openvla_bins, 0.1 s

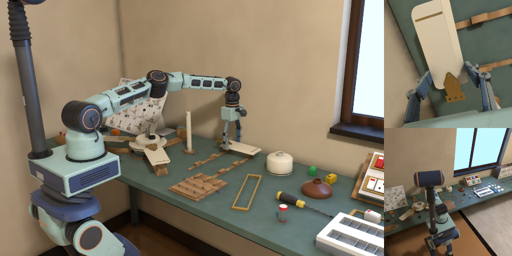R 190 71 1789, 3 95 32, -67 26 -69, 84. Base. Camera 689, -3 -95 -31

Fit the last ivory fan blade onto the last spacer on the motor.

128 127 127 128 128 128 149 128 128 128
